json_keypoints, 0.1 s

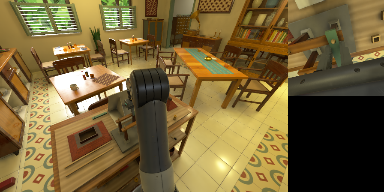R 492 -176 179, 1 0 -100, -1 -100 0, 19. Base. Camera 11 101 719, 65 -48 -59, -59 -80 0
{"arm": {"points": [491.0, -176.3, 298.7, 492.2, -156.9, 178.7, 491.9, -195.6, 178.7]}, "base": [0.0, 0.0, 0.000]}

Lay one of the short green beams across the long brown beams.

{"arm": {"points": [490.7, -176.3, 290.0, 491.2, -166.2, 170.0, 491.1, -186.2, 170.0]}, "base": [0.0, -0.3, 0.000]}
